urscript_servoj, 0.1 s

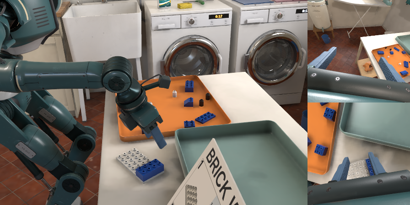R joints 46 75 -47 78 -87 68 -34, 497 -507 77, 34 20 -92, 51 -86 0, 49. L joints 5 97 25 131 -93 54 30, 442 282 379, 82 -29 -50, -35 -93 -4, 110. Torso joints 342. Base. Camera 494 -1158 510, 1 89 -46, 100 -3 -5
servoj([0.8084, 1.3137, -0.8238, 1.3664, -1.5196, 1.1920, -0.5959]) # right
rq_move(141) # right
servoj([0.0921, 1.6901, 0.4405, 2.2924, -1.6254, 0.9440, 0.5246]) # left
rq_move(0) # left
set_torso([0.342])
set_base([0.000, 0.000, 0.0000])

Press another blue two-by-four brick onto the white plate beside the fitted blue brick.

servoj([0.8268, 1.2668, -0.8466, 1.4984, -1.6466, 1.1591, -0.3299]) # right
rq_move(64) # right
set_base([0.000, 0.000, 0.0001])
